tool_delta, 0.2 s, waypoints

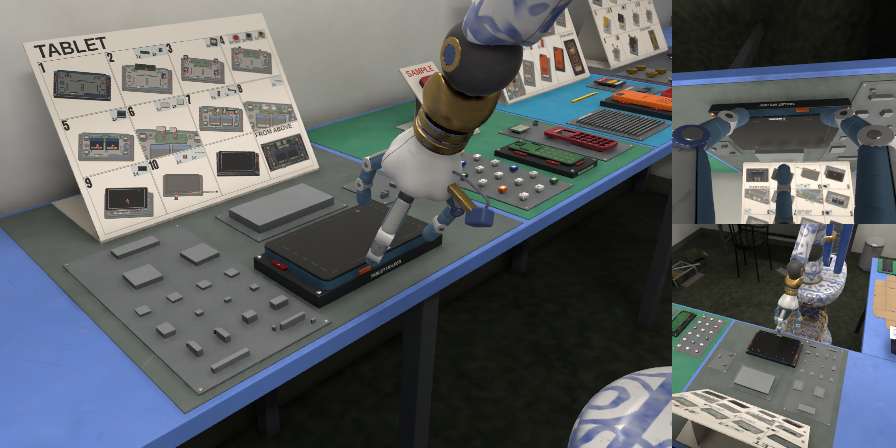R 65 340 672, -27 89 36, -96 -22 -19, 90, tips 0 -52 147, 46 27 147, -46 27 147. Base. Camera 419, 0 45 89, 100 1 0

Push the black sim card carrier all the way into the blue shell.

R490500472503509496533t500480499i517509500m483510500 B500500500
